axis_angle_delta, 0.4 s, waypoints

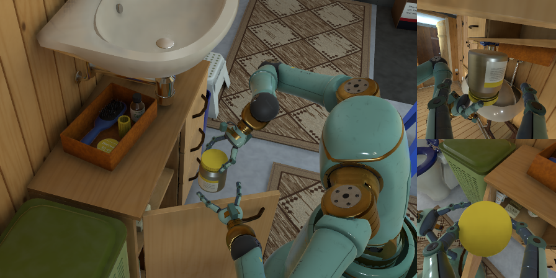R 414 18 353, 51 49 -70, 70 -72 0, 55, tips 0 -35 96, 0 31 97. L 385 63 302, 55 -83 0, 83 55 -4, 83, tips 0 50 96, 0 -49 97. Camera 283 780 1214, 13 -68 -72, -96 -26 7

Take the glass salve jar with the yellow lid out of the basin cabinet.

right position: -0.7 0.7 1.0; rotation: 0.33 0.31 0.89 1.1; gripper: 4.0; thumb: 0.0 3.1 -0.6; index: 0.0 -4.2 -1.8
left position: 0.1 -0.1 0.1; rotation: 0.61 -0.79 -0.10 2.2; thumb: 0.0 0.0 0.0; index: 0.0 0.1 0.0
